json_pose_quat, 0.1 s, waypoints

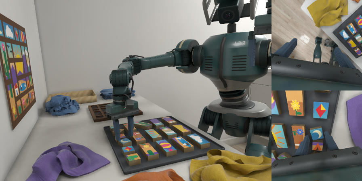R 569 -196 47, 0 0 -100, 97 -23 0, 45. L 403 233 295, 0 0 -100, 0 -100 0, 110. Base. Camera 1042 314 338, -72 -67 -18, -67 74 -6
{"right": {"position": [0.569, -0.196, 0.047], "rotation": [0.000, -0.786, -0.619, -0.001], "gripper": 0.045}, "left": {"position": [0.403, 0.233, 0.295], "rotation": [0.000, 1.000, 0.000, 0.000], "gripper": 0.110}, "base": [0.000, 0.000, 0.000]}

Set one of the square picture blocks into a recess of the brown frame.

{"right": {"position": [0.569, -0.196, 0.036], "rotation": [0.001, -0.783, -0.621, 0.001]}}
